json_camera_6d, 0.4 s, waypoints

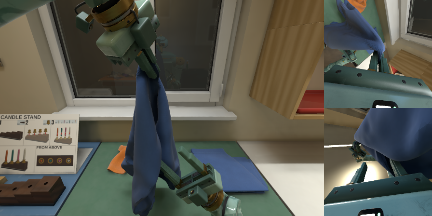R 26 130 354, -71 -70 -10, -66 61 43, 66. L -21 -87 326, 37 49 79, 49 -83 28, 5. Base. Head 0 24. Camera 1354, 0 -91 -41
{"right": {"position": [0.026, 0.130, 0.354], "rotation": [0.241, -0.367, 0.898, -0.664, 0.612, 0.428], "gripper": 0.066}, "left": {"position": [-0.021, -0.087, 0.326], "rotation": [-0.790, -0.284, 0.542, 0.489, -0.826, 0.279], "gripper": 0.005}, "base": [0.000, 0.000, 0.000], "head": [0.000, 0.422]}

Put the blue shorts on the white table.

{"right": {"position": [-0.031, 0.073, 0.348], "rotation": [0.241, -0.359, 0.901, -0.664, 0.617, 0.423], "gripper": 0.069}, "left": {"position": [-0.021, -0.087, 0.325], "rotation": [-0.791, -0.285, 0.541, 0.488, -0.827, 0.278], "gripper": 0.000}, "base": [0.000, 0.000, 0.000], "head": [0.000, 0.422]}
